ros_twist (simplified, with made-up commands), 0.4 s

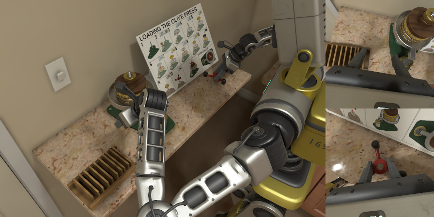R 379 -291 43, 46 24 -85, 46 -89 0, 38. L 460 240 185, 60 -13 -79, -21 -98 0, 70. Base. Camera 35 668 827, 39 -58 -71, -83 -55 -1

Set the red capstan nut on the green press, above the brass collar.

right_twist: {linear: {x: 0.035, y: 0.059, z: 0.208}, angular: {x: 0.00, y: 0.00, z: -0.04}}
right_gripper: {position: 0.027}
left_twist: {linear: {x: 0.000, y: 0.000, z: 0.000}, angular: {x: 0.00, y: 0.00, z: 0.00}}
left_gripper: {position: 0.070}
cmd_vel: {linear: {x: 0.000, y: 0.000}, angular: {z: 0.000}}
